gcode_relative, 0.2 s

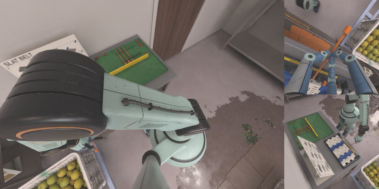R 169 462 841, -3 0 -100, -3 100 1, 2, tips 0 -12 147, 5 4 146, -6 4 146. Base. Head -34 68. Camera 21 178 1481, 32 -21 -92, -55 -83 0

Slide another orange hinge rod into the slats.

G91 G1 X7.0 Y-0.1 Z0.9 A-0.4 B0.3 C0.5 S0.0
